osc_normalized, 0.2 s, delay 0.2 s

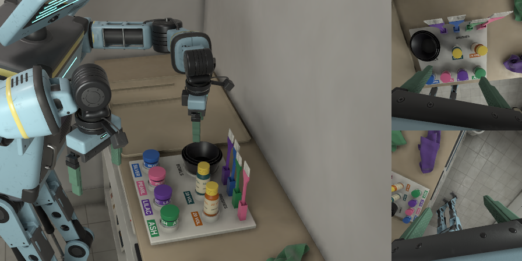R 340 -439 441, 0 0 -100, -42 -91 0, 110. L 495 3 279, 4 0 -100, 6 -100 0, 100. Base. Camera 644 -1296 1194, -10 81 -58, 99 15 4

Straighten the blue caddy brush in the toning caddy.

done
